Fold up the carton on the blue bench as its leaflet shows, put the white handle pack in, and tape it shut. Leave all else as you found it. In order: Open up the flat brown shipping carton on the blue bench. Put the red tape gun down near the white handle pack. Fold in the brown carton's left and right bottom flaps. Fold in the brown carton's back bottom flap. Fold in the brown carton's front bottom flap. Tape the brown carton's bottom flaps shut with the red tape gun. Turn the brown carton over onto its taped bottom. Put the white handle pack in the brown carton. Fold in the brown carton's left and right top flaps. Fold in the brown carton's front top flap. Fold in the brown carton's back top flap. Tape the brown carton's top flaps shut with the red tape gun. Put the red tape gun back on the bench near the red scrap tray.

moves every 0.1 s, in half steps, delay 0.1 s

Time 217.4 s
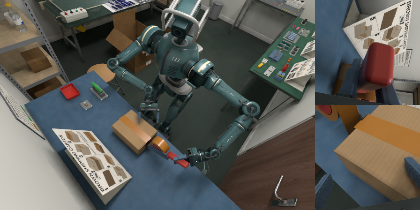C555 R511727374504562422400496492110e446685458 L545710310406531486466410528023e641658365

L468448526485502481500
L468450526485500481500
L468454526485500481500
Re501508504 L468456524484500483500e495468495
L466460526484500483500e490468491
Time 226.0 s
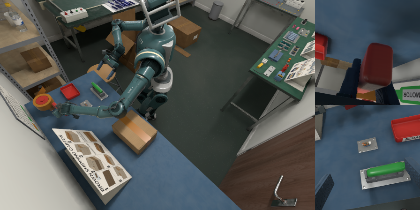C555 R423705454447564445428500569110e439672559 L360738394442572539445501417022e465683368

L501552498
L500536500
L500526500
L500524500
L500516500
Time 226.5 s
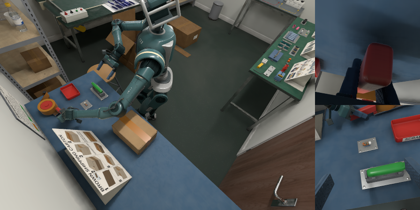C555 R424705454447564445428500569110e439672559 L360751394442572539444501417022e464689372

L500504500501500504500
hold
hold
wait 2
L501496502
hold
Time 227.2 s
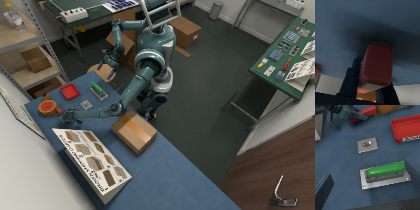C555 R424705454447564445428500569110e439672559 L360754393442571539445501417022e463690373

L501496502501500504500
hold
hold
L500498500
L500502500
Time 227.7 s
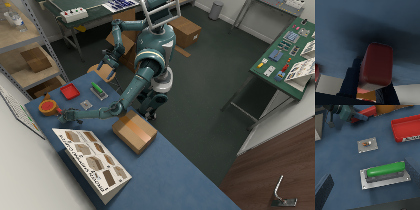C555 R424705454447564445428500569110e439672559 L361754394441571539444500417022e464690373

hold
hold
L500504500498500499538
hold
hold
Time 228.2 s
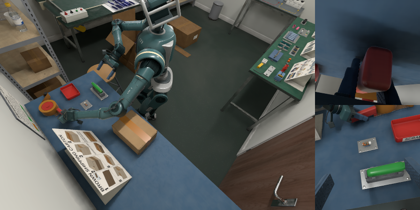C555 R424705454447564445428500569110e439672559 L361754394442571539444500417029e464690373

hold
hold
hold
hold
hold
L502494499
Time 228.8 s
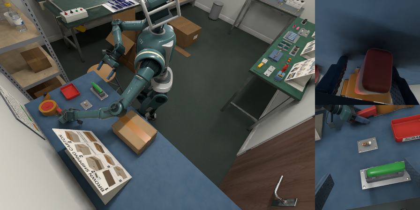C555 R424705454447564445428500569110e439672559 L361754394441571539444500417060e464690373

L521462485
L541426474
L550408471
L547406480
L538406492
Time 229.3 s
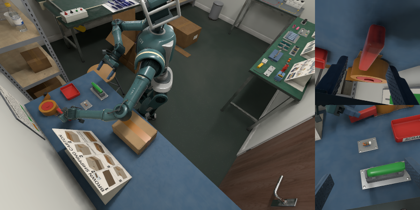C555 R424705454447564445428500569110e439672559 L369739389441571538445499417060e472682363

L532406505
L527406514
L523406521
L521406522502500501500
L519414522
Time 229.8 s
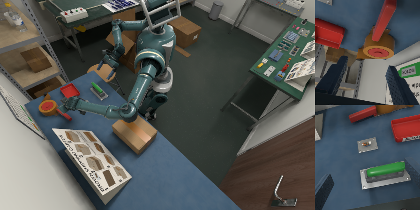C555 R424705454447564445428500569110e439672559 L376714392441571539445499417060e481668355

L513446512
hold
L500498500
hold
L499500502
